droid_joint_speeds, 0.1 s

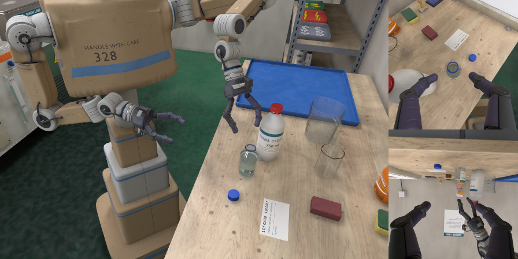R joints 0 6 -49 119 6 -36 -89, 377 64 145, 71 67 -21, -69 73 0, 90, tips 0 -54 146, 0 53 147. L joints 116 38 -119 117 -59 -22 -108, 489 255 175, 58 -3 -81, -5 -100 0, 62, tips 0 40 146, 0 -39 147. Torso joints 588. Camera 1027 -214 690, -70 37 -61, 46 89 1

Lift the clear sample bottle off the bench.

[0.01, 0.00, 0.00, -0.01, -0.01, 0.00, 0.01, 0.29, 0.000, 0.000, 0.000, 0.000, 0.000, 0.000, -0.23, -0.06, -0.05, -0.28, 0.20, -0.10, -0.24, 0.56, 0.000, -0.050, -0.001, 0.000, 0.053, 0.000, 0.000]
